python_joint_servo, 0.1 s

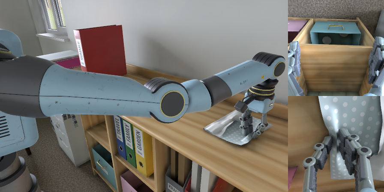R joints 71 24 34 11 -100 -12, 645 -491 803, 1 2 -100, 13 99 2, 12. L joints -3 21 121 22 -109 12, 330 316 638, 0 0 -100, 0 100 0, 104. Torso joints 308. Camera 52 -659 1200, 58 69 -42, 74 -66 -6
right.servo_j([1.247, 0.421, 0.596, 0.199, -1.752, -0.217])
right.gripper.move(0.012)
left.servo_j([-0.053, 0.371, 2.117, 0.389, -1.910, 0.201])
left.gripper.move(0.104)
torso.move(0.308)

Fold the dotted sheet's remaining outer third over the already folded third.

right.servo_j([1.234, 0.417, 0.607, 0.200, -1.748, -0.211])
right.gripper.move(0.008)
left.servo_j([-0.050, 0.368, 2.117, 0.386, -1.915, 0.199])
